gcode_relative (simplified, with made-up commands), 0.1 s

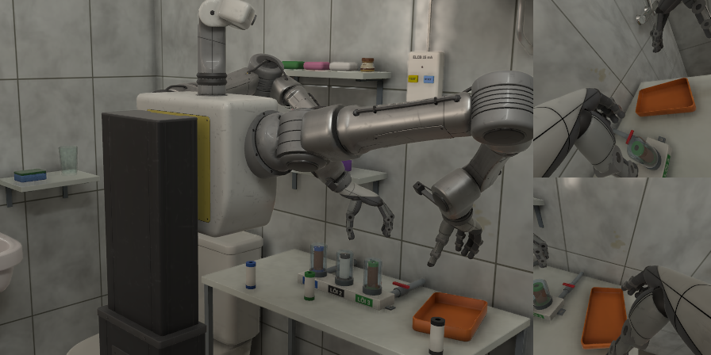R 483 -339 994, 8 38 -92, 99 -11 4, 104, tips 9 -10 133, 25 112 135, 7 113 135, -11 113 131. L 530 -82 982, 10 -5 -99, -76 64 -11, 77, tips 11 -4 134, 25 -98 135, 6 -97 135, -11 -98 131. Base. Camera -858 -1099 1458, 69 70 -19, 71 -70 1

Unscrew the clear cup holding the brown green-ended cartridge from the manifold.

T2 G91 G1 X4.1 Y0.4 Z-6.7 A0.5 B0.3 C-3.8 S66.8
